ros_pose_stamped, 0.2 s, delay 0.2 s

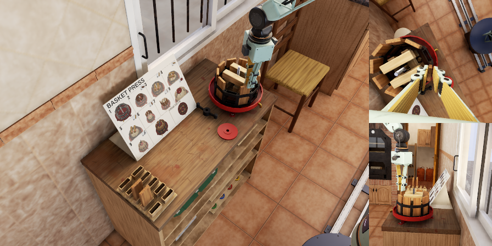R 821 -160 1055, 0 0 -100, -81 59 0, 17. Camera 375 819 2051, 41 -47 -78, -77 -64 -1
pose: {position: {x: 0.8208, y: -0.1601, z: 1.0546}, orientation: {x: -0.453, y: 0.892, z: -0.001, w: 0.001}}
gripper: {position: 0.0169}

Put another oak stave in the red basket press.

pose: {position: {x: 0.8218, y: -0.1132, z: 1.0867}, orientation: {x: -0.472, y: 0.882, z: -0.002, w: 0.001}}
